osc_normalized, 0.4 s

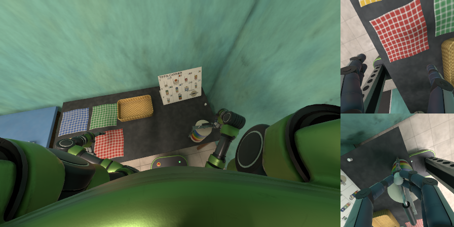R 336 -350 292, 0 0 -100, -98 20 0, 10, tips 0 -14 145, 12 13 146, -12 14 146. L 298 471 229, 0 0 -100, 94 -35 0, 126, tips 0 75 145, 12 -74 147, -12 -74 147. Base. Camera 92 -6 1027, 43 -5 -90, -11 -99 0

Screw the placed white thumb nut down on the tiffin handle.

[0.000, 0.000, 0.000, 0.000, 0.000, 0.000, 0.76, 0.000, -0.047, 0.013, 0.000, 0.039, 0.012, 0.000, 0.043, 0.007, 0.000, 0.000, 0.000, 0.000, 0.000, 0.000, -1.00, 0.000, 0.000, 0.000, 0.000, 0.000, 0.000, 0.000, 0.000, 0.000, 0.000, 0.000, 0.000]
